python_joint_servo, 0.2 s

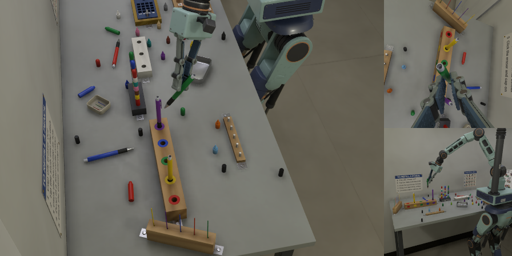R joints -20 30 38 102 -37 28 -36, 425 474 1052, 29 38 -88, 84 34 43, 12. Torso joints 398. Base. Camera 615 1357 1921, -16 -63 -76, -97 24 0
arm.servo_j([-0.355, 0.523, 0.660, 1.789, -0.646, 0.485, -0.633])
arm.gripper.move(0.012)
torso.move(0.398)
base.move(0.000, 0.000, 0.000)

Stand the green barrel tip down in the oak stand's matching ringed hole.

arm.servo_j([-0.308, 0.650, 0.709, 1.637, -0.552, 0.524, -0.665])
arm.gripper.move(0.000)
